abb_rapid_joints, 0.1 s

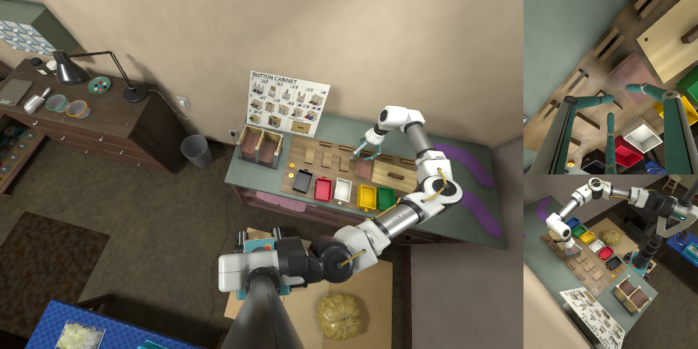R joints 109 72 -121 64 -76 84 -6, 513 -574 79, -12 6 -99, -99 8 12, 41, tips 0 0 197, 35 20 199, -35 20 200. Torso joints 330. Base. Camera 96 -16 1031, 35 -3 -94, -9 -100 0
MoveAbsJ [109.0,71.7,-121.4,64.3,-76.4,84.1,-5.5], vmax, fine, tool0;
g_MoveTo 41.5;
Set_thumb [0.0,0.4,196.6];
Set_index [35.0,20.2,199.4];
Set_middle [-35.3,20.2,199.8];
Set_torso [330.2];
Set_base [0.0,0.0,0.0];

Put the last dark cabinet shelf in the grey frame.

MoveAbsJ [103.0,66.8,-121.3,46.6,-71.3,84.8,-1.5], vmax, fine, tool0;
g_MoveTo 41.3;
Set_thumb [0.0,0.3,196.6];
Set_index [35.2,19.7,199.3];
Set_middle [-35.0,20.0,199.8];
